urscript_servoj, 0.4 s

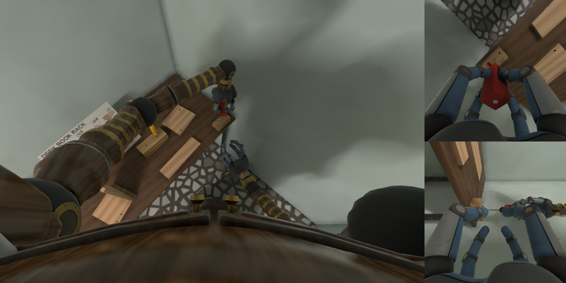R joints -49 -22 17 73 11 39 43, 520 -84 116, 89 45 0, 32 -63 70, 50, tips 0 -35 179, 35 0 179, 0 35 179, -34 0 178. L joints 9 51 -75 65 48 -85 12, 721 -48 221, 1 1 -100, -76 65 -1, 34, tips 0 26 179, 26 0 178, 0 -28 179, -28 -1 179. Torso joints 618. Base. Camera 96 0 1080, 42 1 -91, 2 -100 0
servoj([-0.8570, -0.3895, 0.2902, 1.2706, 0.1872, 0.6726, 0.7489]) # right
rq_move(190) # right
set_thumb([0.000, -0.035, 0.179]) # right
set_index([0.035, 0.000, 0.179]) # right
set_middle([0.000, 0.035, 0.179]) # right
set_ring([-0.034, 0.000, 0.178]) # right
servoj([0.1536, 0.8968, -1.3018, 1.1324, 0.8398, -1.4865, 0.2084]) # left
rq_move(210) # left
set_thumb([0.000, 0.026, 0.179]) # left
set_index([0.026, 0.000, 0.178]) # left
set_middle([0.000, -0.028, 0.179]) # left
set_ring([-0.028, -0.001, 0.179]) # left
set_torso([0.618])
set_base([0.000, 0.000, 0.0000])

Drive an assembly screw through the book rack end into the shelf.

servoj([-0.8572, -0.3894, 0.2907, 1.2712, 0.1871, 0.6718, 0.7491]) # right
set_ring([-0.035, 0.000, 0.179]) # right
servoj([0.1473, 0.8995, -1.3003, 1.1248, 0.8391, -1.4862, 0.2080]) # left
rq_move(229) # left
set_thumb([-0.001, -0.009, 0.156]) # left
set_index([-0.019, 0.001, 0.144]) # left
set_middle([-0.001, 0.021, 0.141]) # left
set_ring([0.021, -0.001, 0.142]) # left
set_base([0.000, 0.000, -0.0003])
